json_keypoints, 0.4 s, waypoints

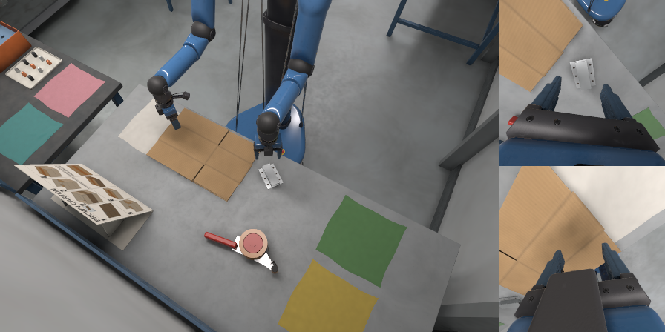R 498 -190 103, 0 0 -100, -53 -85 0, 74. L 460 264 149, 0 0 -100, -55 83 0, 74. Base. Camera 950 548 1239, -34 -27 -90, -53 85 -5
{"right": {"points": [498.3, -190.8, 222.9, 522.9, -150.7, 102.9, 472.7, -230.1, 102.9]}, "left": {"points": [459.9, 263.8, 269.1, 433.9, 303.0, 149.1, 486.0, 224.4, 149.2]}, "base": [0.0, 0.0, 0.000]}

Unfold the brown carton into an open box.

{"right": {"points": [505.4, -210.3, 214.5, 537.7, -181.0, 94.6, 473.7, -239.7, 94.4]}, "left": {"points": [476.1, 249.9, 249.5, 443.1, 278.1, 129.6, 508.4, 221.7, 129.4]}}
